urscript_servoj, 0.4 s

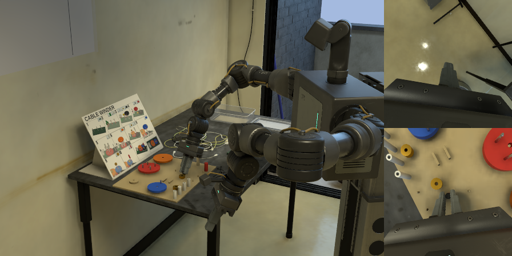R joints 86 69 -120 97 -32 1 -105, 503 -456 27, 32 28 -91, 65 -76 0, 13. L joints 104 47 -105 129 -77 -20 -9, 507 291 202, 42 0 -91, 0 -100 0, 0. Torso joints 710. Base. Camera 699 1454 925, -11 -93 -34, -99 12 0
servoj([1.4938, 1.2016, -2.0925, 1.6898, -0.5603, 0.0157, -1.8285]) # right
rq_move(225) # right
servoj([1.8086, 0.8157, -1.8263, 2.2489, -1.3422, -0.3526, -0.1603]) # left
rq_move(255) # left
set_torso([0.710])
set_base([0.000, 0.000, 0.0000])

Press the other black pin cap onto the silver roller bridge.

servoj([1.5466, 1.2436, -2.0711, 1.7474, -0.6269, -0.0058, -1.7852]) # right
rq_move(255) # right
servoj([1.8088, 0.8156, -1.8264, 2.2495, -1.3425, -0.3527, -0.1595]) # left
set_base([0.000, 0.000, -0.0002])
